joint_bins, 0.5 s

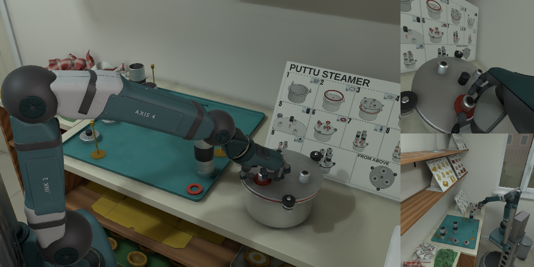R joints 8 -4 123 21 25, 532 -36 116, 13 24 -96, 89 -46 0, 26, tips 16 18 107, 16 74 108, 6 43 70. Torso joints 474. Base. Camera 60 -690 781, 35 75 -56, 90 -43 -2

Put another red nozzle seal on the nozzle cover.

127 125 123 137 127 82 128 127 128 128 130 127 128 129 131 128 128 128 128
